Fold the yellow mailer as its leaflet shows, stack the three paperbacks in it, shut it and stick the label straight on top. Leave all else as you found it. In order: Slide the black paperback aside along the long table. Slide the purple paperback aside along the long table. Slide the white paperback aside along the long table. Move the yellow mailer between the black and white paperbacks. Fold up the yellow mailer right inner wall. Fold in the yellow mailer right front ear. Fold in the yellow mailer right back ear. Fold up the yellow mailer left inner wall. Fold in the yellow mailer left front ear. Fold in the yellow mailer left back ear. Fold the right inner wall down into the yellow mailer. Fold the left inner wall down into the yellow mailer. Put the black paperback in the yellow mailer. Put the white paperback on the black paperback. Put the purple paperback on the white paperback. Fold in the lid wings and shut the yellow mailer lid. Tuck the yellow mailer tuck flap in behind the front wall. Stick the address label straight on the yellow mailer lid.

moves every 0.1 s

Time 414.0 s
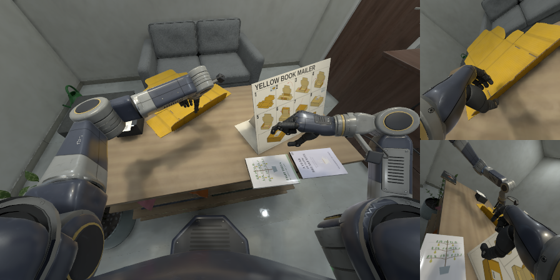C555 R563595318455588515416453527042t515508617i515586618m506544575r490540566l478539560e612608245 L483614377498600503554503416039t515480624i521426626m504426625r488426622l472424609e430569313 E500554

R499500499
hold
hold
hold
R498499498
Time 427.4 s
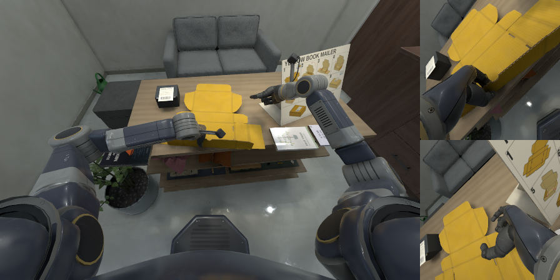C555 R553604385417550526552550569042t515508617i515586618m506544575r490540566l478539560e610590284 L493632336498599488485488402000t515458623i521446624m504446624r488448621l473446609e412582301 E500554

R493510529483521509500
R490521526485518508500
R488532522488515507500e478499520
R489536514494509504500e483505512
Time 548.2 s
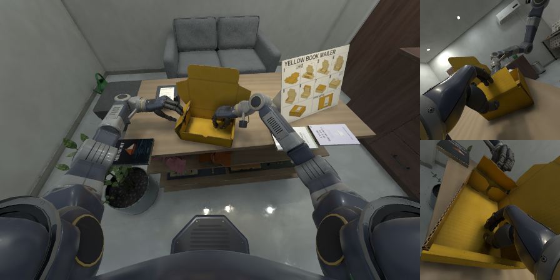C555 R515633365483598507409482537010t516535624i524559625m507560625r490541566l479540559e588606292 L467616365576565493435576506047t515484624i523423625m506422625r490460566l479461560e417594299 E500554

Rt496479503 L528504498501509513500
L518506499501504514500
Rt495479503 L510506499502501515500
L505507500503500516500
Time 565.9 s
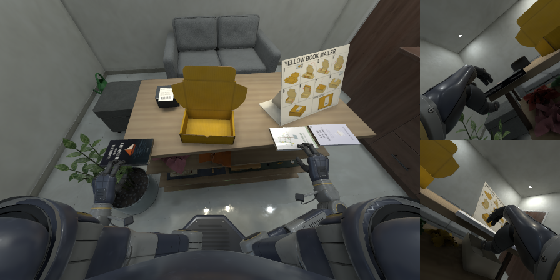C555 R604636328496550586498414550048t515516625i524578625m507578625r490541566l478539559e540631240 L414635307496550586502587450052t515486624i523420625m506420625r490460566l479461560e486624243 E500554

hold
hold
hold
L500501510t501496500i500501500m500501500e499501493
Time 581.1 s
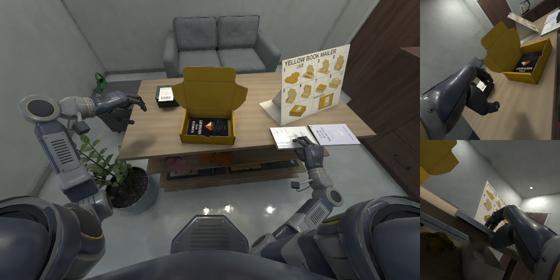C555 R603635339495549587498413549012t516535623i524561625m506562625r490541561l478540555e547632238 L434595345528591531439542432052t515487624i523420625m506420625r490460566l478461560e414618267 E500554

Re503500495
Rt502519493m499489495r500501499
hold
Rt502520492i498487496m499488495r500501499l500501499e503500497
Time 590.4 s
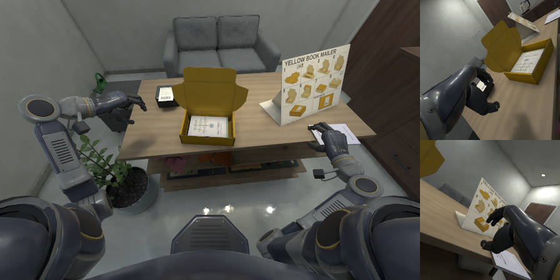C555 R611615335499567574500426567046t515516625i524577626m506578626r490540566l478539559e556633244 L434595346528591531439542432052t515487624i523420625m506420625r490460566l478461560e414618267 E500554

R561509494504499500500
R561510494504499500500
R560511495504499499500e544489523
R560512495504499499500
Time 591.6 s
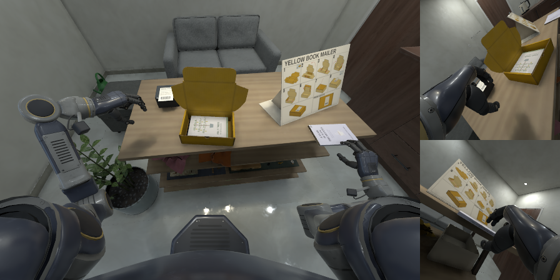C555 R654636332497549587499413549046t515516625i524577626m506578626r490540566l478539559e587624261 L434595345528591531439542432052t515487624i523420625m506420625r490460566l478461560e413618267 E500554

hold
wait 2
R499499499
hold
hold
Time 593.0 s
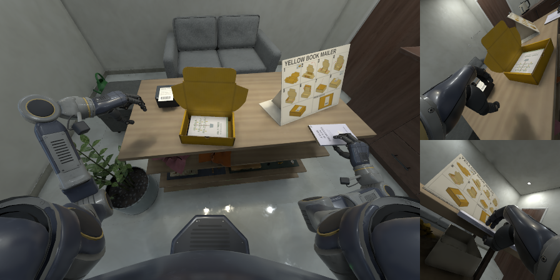C555 R653637344496551586497414550019t516533623i523567625m506567624r490540565l479539559e588622265 L434595345528591531439542432052t515487624i523420625m506420625r490460566l478461560e414618267 E500554

R499499502t500503500i500496500m500497500r500501500l501500500
Rt501510497i499493499m500494499r500501498l500500498
Rt502518494i499489497m500490497r500500497
R500499499t502517494i499490497m500491497r500500497
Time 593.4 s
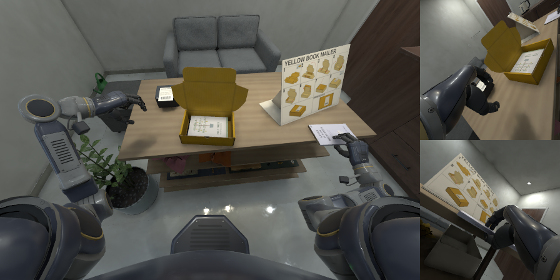C555 R653637345496550586497414550011t516537622i523563625m506563624r490541563l479539557e588622265 L434595345528591531439542432052t515487624i523420625m506420625r490460566l478461560e414618267 E500554

Rt502517493i499489496m500490496r500500497l501501498
R500500500t502520491i498488495m499488495l501501498
Rt503525488i498485494m499486493r500500497l500501498
R499500500m499485493l500500498
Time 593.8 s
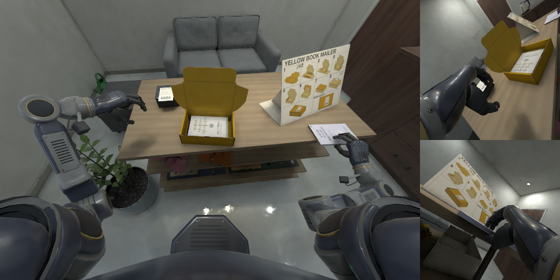C555 R653636345496550587497413550010t516538622i523562624m506563624r490541560l479540554e589622266 L434595345528591531439542432052t515487624i523420625m506420625r490460566l478461560e414618267 E500554

R500499500t503527487i498483494m499483493r500501497l500500498
R500498500t503526487l500501498
R500497500499500500500
R499496501r499501499l500501499
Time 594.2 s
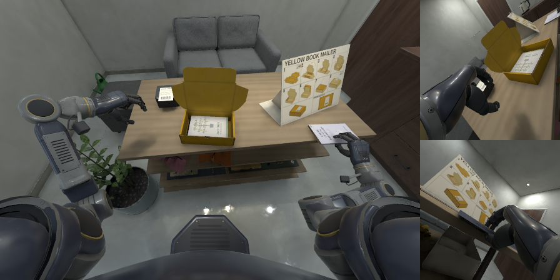C555 R653635345496549587497413549008t515538622i524561625m505562624r490542557l478541552e589622266 L434595346528591531439542432052t515487624i523420625m506420625r490460566l478461560e414618267 E500554

R499490501
R500482502
R500471503497500500500t504528487i497482493m500483492r500501499
R499461503495500500500
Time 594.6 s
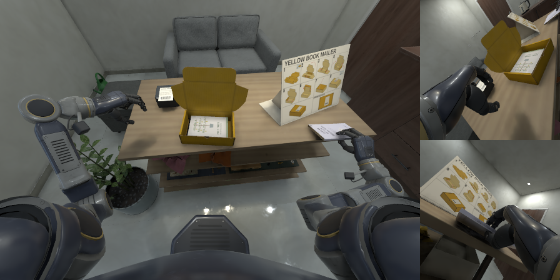C555 R653628346496551586497414551005t516540621i524560624m505560624r490542556l478542551e587622266 L433595345528591531439542432052t515487624i523420625m506420625r490460566l478461560e413618267 E500554

R498452503494500500500
R494446504494500500500t503525488i496481492m501484491
R482448502494501499500
R467457499495501499500
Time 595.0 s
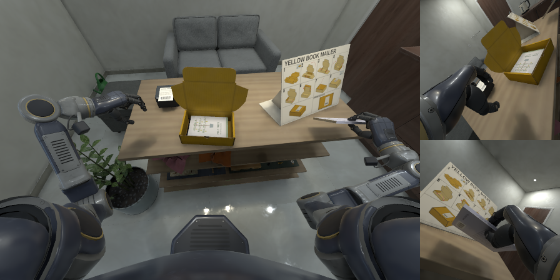C555 R649606348497560580497420560004t516541621i522561625m508560624r490543556l478542551e587621267 L433595345528591531439542432052t515487624i523420625m506420625r490460566l478461560e413618267 E500554

R455471497497501500500
R448482494
R445490492500501500500
R444494492500501500500
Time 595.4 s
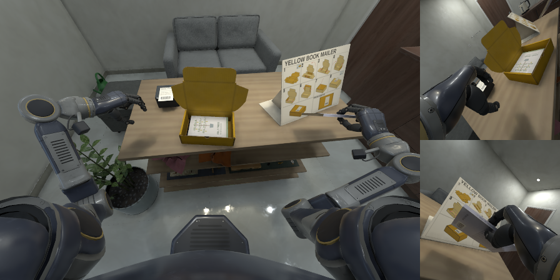C555 R627598345498563578498422563004t516541621i522560625m508560624r490543556l478542551e575628261 L434595345528591531439542432052t515487624i523420625m506420625r490460566l478461560e414618267 E500554

R444496493500501500500
R444496493
R444495492500501500500
R444495492
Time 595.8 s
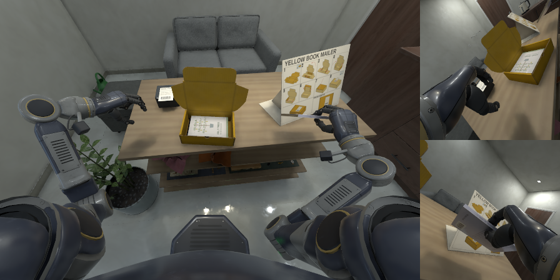C555 R606596343500563578499422563004t516541621i522560625m508559624r490543556l478542551e560633249 L434595345528591531439542432052t515487624i523420625m506420625r490460566l478461560e414618267 E500554

R445496492500501500500
R445496492
R444496492500501501500t502524488m497484491
R445497492499501501500
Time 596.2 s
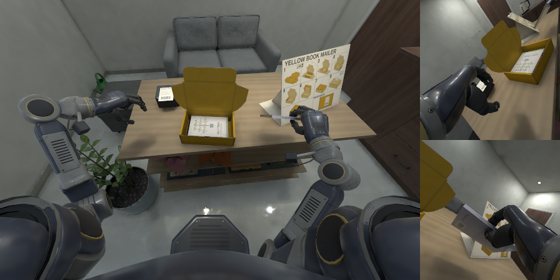C555 R577595339501564577501423564004t516541621i522560625m507559624r490543556l478542551e550632232 L434595345528591531439542432052t515487624i523420625m506420625r490460566l478461560e414618267 E500554

R447496492
R450496493500500500500e496494476
R451497495500501500500
R452498496
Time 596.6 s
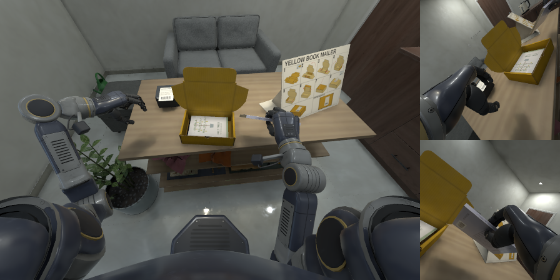C555 R554594337502565576502424565004t516541622i521560625m506559624r490543556l478542551e549629221 L434595346528591531439542432052t515487624i523420625m506420625r490460566l478461560e414618267 E500554

R450498498
R449499501499500500500
R448499505
R447500508t501524488i499481492
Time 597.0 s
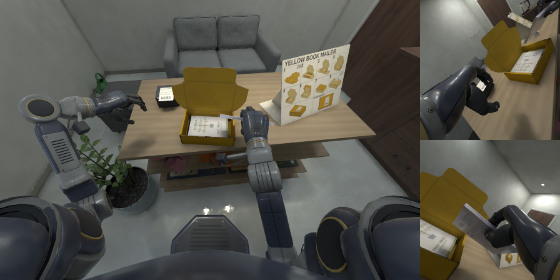C555 R534593337502565576502424565004t516541622i521560625m506559624r490543556l478542551e555632228 L434595346528591531439542432052t515487624i523420625m506420625r490460566l478461560e414618267 E500554

R446501509500501500500
R448502510
R453501511499500500500
R459500509
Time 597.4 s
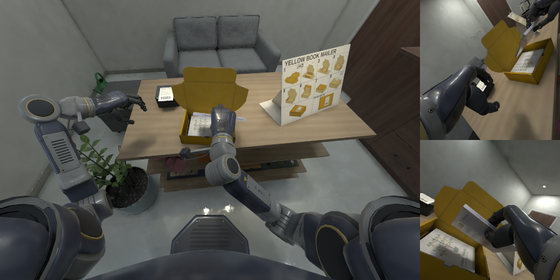C555 R508595342503566575503425566004t516541622i523560625m506559624r490543556l478542551e563630263 L434595345528591531439542432052t515487624i523420625m506420625r490460566l478461560e414618267 E500554

R471499506
R487499502
hold
R502499498
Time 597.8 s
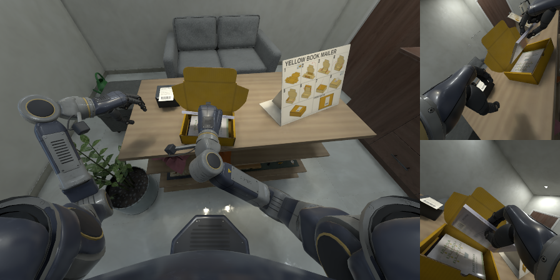C555 R500595344503566575502425566004t516541622i523560625m506559624r490543556l478542551e560627272 L434595345528591531439542432052t515487624i523420625m506420625r490460566l478461560e414618267 E500554

Rt500524489m499484491
hold
hold
R502500499
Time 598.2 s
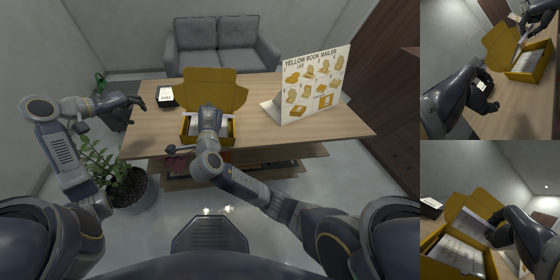C555 R500595344503566575502425566004t515540622i523559625m505559624r490543556l478542551e560627272 L434595345528591531439542432052t515487624i523420625m506420625r490460566l478461560e414618267 E500554

Rt502525488i498484493
hold
hold
R500507519497501501500
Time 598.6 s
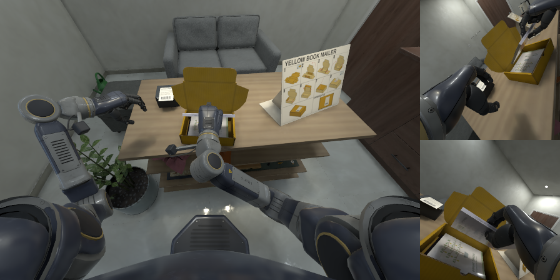C555 R500595344503566575502425566004t514540622i524559625m505559624r490543556l478542551e560627272 L434595345528591531439542432052t515487624i523420625m506420625r490460566l478461560e414618267 E500554

R500517537494502501500
R500525534495502501500
R501529521
R501526509
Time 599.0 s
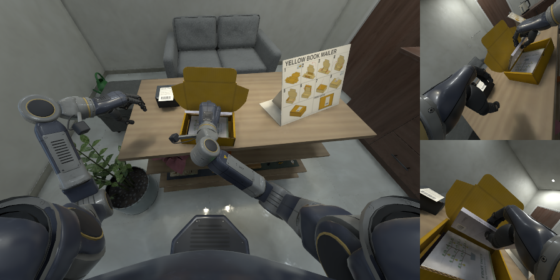C555 R500606357504571570505430571004t514540622i524559625m505559624r490543556l478542551e560626274 L434595345528591531439542432052t515487624i523420625m506420625r490460566l478461560e414618266 E500554

R501519502500500500500e505503493
R501510500
Rt503523489i497485494m500485492
Rt502520492i498487495m500487493
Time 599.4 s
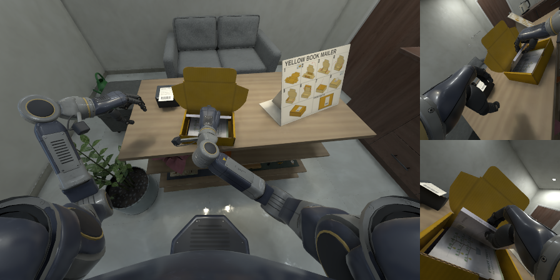C555 R500611358504572570505430571004t515540622i523559625m506559624r490543556l478542551e562627272 L434595345528591531439542432052t515487624i523420625m506420625r490460566l478461560e414618267 E500554

R501500498t501514495i499491497m500490495
R501501497501500500500t500505499i500497499m499497499
R500502496502500500500t500500499i500501500m499500500
R500502496502500499500t500500499m499501500
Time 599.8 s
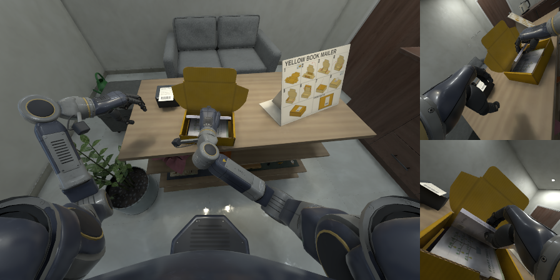C555 R500612358504571571505429570007t515537623i524559625m506560624r490543556l478542551e562627271 L434595345528591531439542432052t515487624i523420625m506420625r490460566l478461560e414618267 E500554

R501503496t500501499
R501502497498500500500t500501500i500501500m500501500
R501502498495500501500t500496500i500505500m500505500r500500501
R501501498494500501500t500491501i500508500m500507500r500499502l500500503
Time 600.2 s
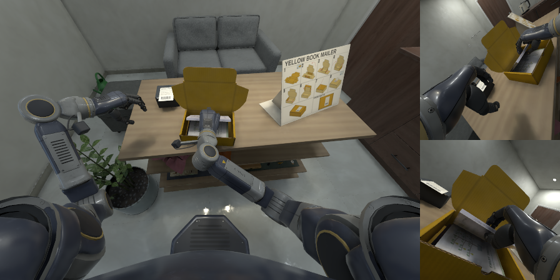C555 R500613357504573569505431572012t514535623i524562625m505562624r490543556l478542551e562627271 L434595345528591531439542432052t515487624i523420625m506420625r490460566l478461560e414618267 E500554

R501501498493500500500t500491501i500505500m500505500r500497504l500499503
R501502499492500500500t501487501i500506501m501506501r500498505
R501502499492500501500t501490501l501498505
R501501499492500501500t501489500i500506500m501506501
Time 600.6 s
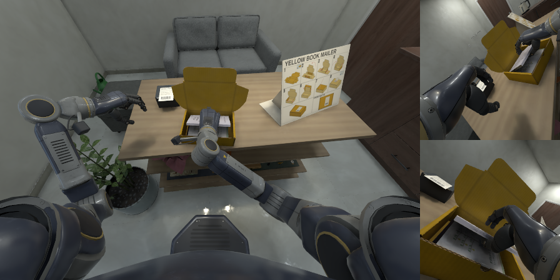C555 R500615356504580560505440580035t515520624i524570626m506570625r490540561l478540555e560626274 L434595345528591531439542432052t515487624i523420625m506420625r490460566l478461560e414618267 E500554

R501502499491500501500m500504500r500500502l500500503
R501502499491500500500t500493499i500505500m500505500r500500502l500500502
R501502499492500500500t500495499i500505500m500505500r500500502
R501503499492500501500t500495500i500505500m500505500r500500502
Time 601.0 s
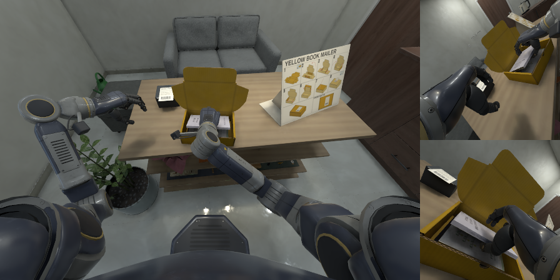C555 R500616356504587550505450586049t515511624i524575625m506575625r490540564l478540559e559624278 L434595345528591531439542432052t515487624i523420625m506420625r490460566l478461560e414618267 E500554

R501504499492500501500t500496500i500505500m500505500r500500502
R501507498492500501500t500498500
R501510496492500501500t500499500i500504500m500504500
R500511495493500500500t500501500
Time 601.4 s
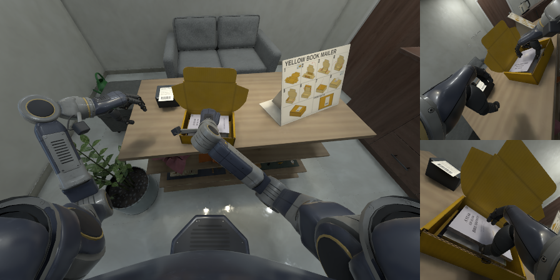C555 R500619355502592539506461592060t515506624i524581625m506581625r490540566l478539559e558623280 L434595345528591531439542432052t515487624i523420625m506420625r490460566l478461560e414618267 E500554

R501509495493500500500t500503501
R501497494t500504501
R500484492t500499500i500503500m500503500
R500471491504500500500
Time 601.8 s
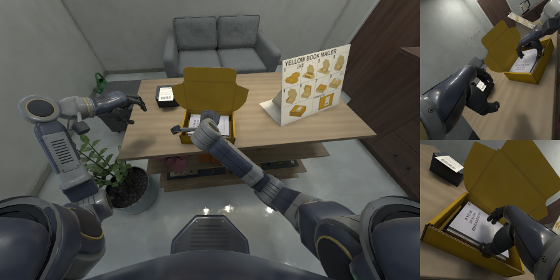C555 R499619352502595531506468595059t515510624i524584625m507584625r490540566l478539559e556622281 L434595345528591531439542432052t515487624i523420625m506420625r490460566l478461560e414618267 E500554

R501466492508498500500t500496500i500504500m500504500e502495508
R503470495511491501500t500496500i500504500m500504500e512501498
R506477498513484503500e520510483
R508484500513481504500t500495500i500505500m500505500e523514473
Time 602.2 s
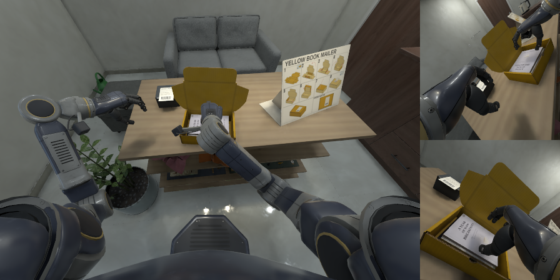C555 R500606350495589546494454589069t515505624i524589625m507589625r490540566l478539559e561623280 L434595345528591531439542432052t515487624i523420625m506420625r490460566l478461560e414618267 E500554

R508488501512480503500
R507491501512480503500t500494500i500506500m500506500
R507492502511480504500t500496500i500503500m500504500
R507492502510481504500t500495500i499505500m500505500
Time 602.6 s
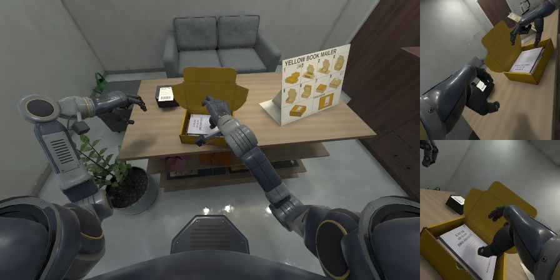C555 R502602352478580555474440576080t515499624i524594626m507594625r490540566l478539559e569628266 L434595345528591531439542432052t515487624i523420625m506420625r490460566l478461560e414618267 E500554

R507493502510483503500
R506495502509486503500
R505496502507488503500
hold
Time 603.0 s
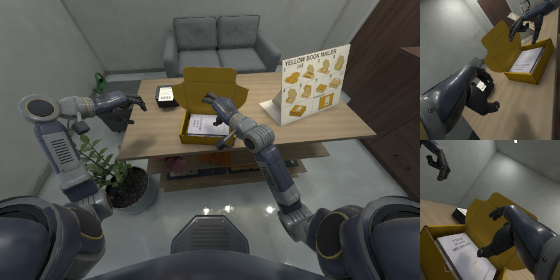C555 R504599353460571558461429559088t515495624i523598625m507598625r490540566l478539559e575629260 L434595345528591531439542432052t515487624i523420625m506420625r490460566l478461560e414618267 E500554

R501499499501498500500
hold
hold
Li500499500
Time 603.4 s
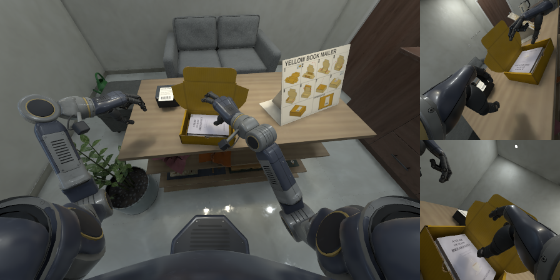C555 R504598353458569558459428556088t515495624i523598625m507598625r490540566l478539559e575628260 L434595345528591531439542432052t515487624i523420625m506420625r490460566l478461560e414618267 E500554

Lt500506501i500491499m500497500r500500501
Lt499522499i500475495m500483498r499499515l501502505
Lt499536493i499461488m499468493r497476542l499493530
Lt501539483i498464485m498461487r496435544l494459544
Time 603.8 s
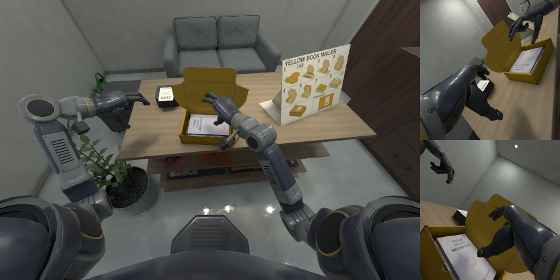C555 R504598353458569558459428556088t515495624i523598625m507598625r490540566l478539559e575628260 L434595345528591531439542432096t514509623i523394620m506401623r489457587l479463571e414618267 E500554

Lt500526485i498477488m498468485r498414518l489421522
Li499489493l490427494
Lt500506495l497463483
Lt501502497i500499498r501492495l501487487
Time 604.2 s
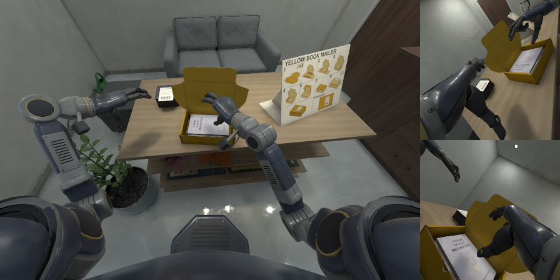C555 R504598353458569558459428556088t515495624i523598625m507598625r490540566l478539559e575628260 L434595345528591531439542432096t514536608i521370608m504370608r487371606l468380590e414618267 E500554

R501501500t500497500i500503500m500504500 L501499500500500499500t501497502i500505503m500505504r501502502l503497497
R501510506 L505499506499502497500t500494504m500502501
R501520513499500501500t500497500i500503500m500504500 L510499514498504494500t500498502i500502502m500503502r500503502l501502503
R501523515t500496499i500504499m500504500e505498501 L514499519497505491500t500497503i500503503m500505504r500504504l501504504
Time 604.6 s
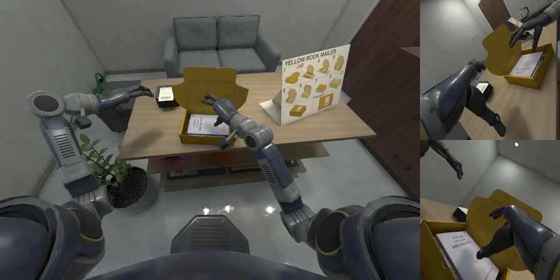C555 R504604357457570558459428556096t515491624i523603625m507603626r490540566l478539559e575629260 L437595350536589527440545434096t515532610i521374610m504373611r488374608l471380589e414617269 E500554

R501521513m500504500 L516499521497505490500t500493505i500508506m500508507r500508507l501505505
R502517510t500497499i500502499 L516498523497505491500t500490507i500508506m500508506r500507505
R501513507 L515498523496505491500t500495503i500502501m500500499l500501501
R500507503 L512498525497504493500t500503498i500501501m500502502r500503502l500503503
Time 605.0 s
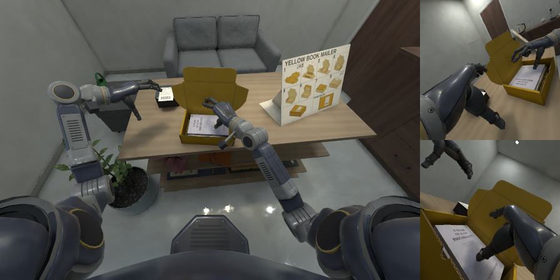C555 R504612362457570558459428556096t515488623i523602625m507606626r490540566l478539559e577628260 L444594360550585519441549436096t515524616i521381615m504379616r488382614l472385595e414613277 E500554

L510499526497503495500t500499501i500508506m500509507r500508506l500508506
R501499499 L509500527497502497500t500492505i500510507m500511508r500511507l500510507e498483519
L507500528497501499500t500490506i500513507m500513506r500512505
L505499528497500500500t500491505i500507504m500506503r500506502l500504503
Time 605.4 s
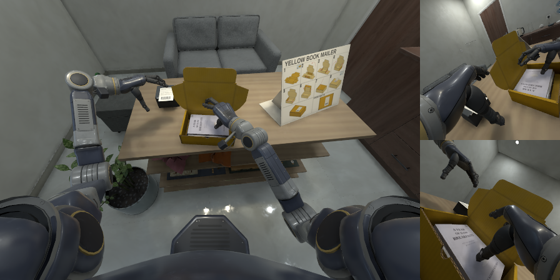C555 R504612362457570558459428556096t515488623i523602626m507606626r490540566l478539559e577628260 L447595371554583513441548435096t515518620i521391623m504391624r488393621l472395602e414606286 E500554

L505499528497499500500t500493504i500508503m500508502r500507501l500505503
L505500528497499500500t500489503i500510501m500510500r500506500l500507504
L507501527496499500500t500488502r500509500l500506503
L512501525496500501500t500492501i500507499r500505500l500505502
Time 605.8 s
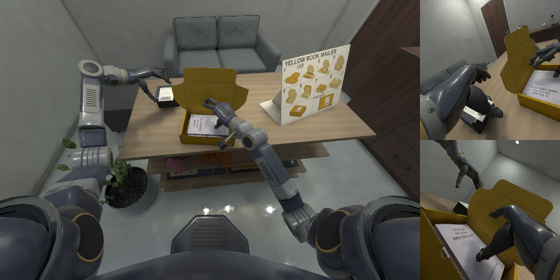C555 R504612362457570558459428556096t515488623i523602626m507606626r490540566l478539559e577628260 L450595385554584507441544432085t515504624i521404625m504403625r488403621l472403606e416596295 E500554

L516501522496500501500t500492500i500505500m500506500r500508500l501505502
L520502518495499501500t500491500i500506500r500505500l501507503
L523504515495499501500i500509500m500509500r500508500l500509502
L525504511495500500500t500496500i500505500m500510500l500508501
